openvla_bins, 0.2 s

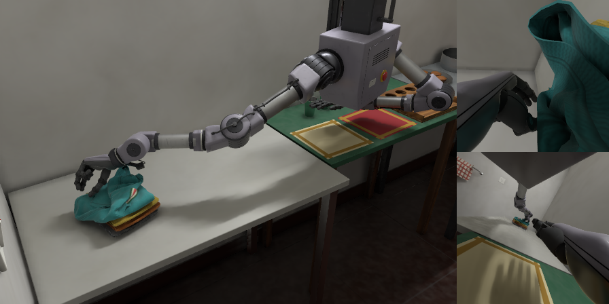R 427 -134 1817, -45 89 10, -77 -34 -55, 29, tips 55 104 74, 30 143 97, 5 154 102, -20 144 98, -44 122 85. L -458 122 1373, -46 88 -11, 81 37 -45, 32, tips 15 -23 124, 23 -70 125, 5 -70 125, -11 -40 66, -27 -38 59. Base. Camera 1703, -2 -85 -52

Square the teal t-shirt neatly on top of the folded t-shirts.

128 128 128 128 128 128 77 128 128 128 128 128 128 128 128 128 128 128 128 128 128 128 128 130 129 128 128 128 85 128 128 128 128 128 128 128 128 128 128 128 128 128 128 128 128 128 128
